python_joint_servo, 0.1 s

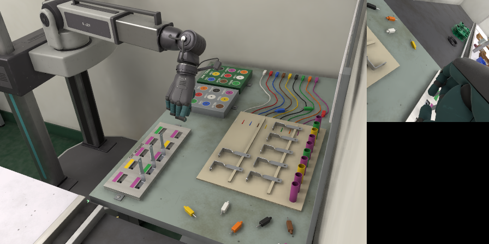R joints 12 90 170 -38 -80 69, 704 -252 921, -8 -4 -100, 19 -98 3, 4, tips 17 32 104, 18 65 105, 6 36 87, -9 32 79, -18 32 71. Torso joints 619. Base. Camera 1125 -1006 1517, -40 71 -57, 89 45 -7
arm.servo_j([0.213, 1.571, 0.170, -0.656, -1.392, 1.203])
arm.gripper.move(0.004)
arm.move_thumb(0.017, 0.032, 0.104)
arm.move_index(0.018, 0.065, 0.105)
arm.move_middle(0.006, 0.036, 0.087)
arm.move_ring(-0.009, 0.032, 0.079)
arm.move_little(-0.018, 0.032, 0.071)
torso.move(0.619)
base.move(0.000, 0.000, 0.000)

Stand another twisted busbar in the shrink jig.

arm.servo_j([0.174, 1.567, 0.200, -0.707, -1.479, 1.104])
arm.gripper.move(0.003)
arm.move_thumb(0.017, 0.031, 0.104)
arm.move_index(0.018, 0.064, 0.105)
arm.move_middle(0.006, 0.036, 0.086)
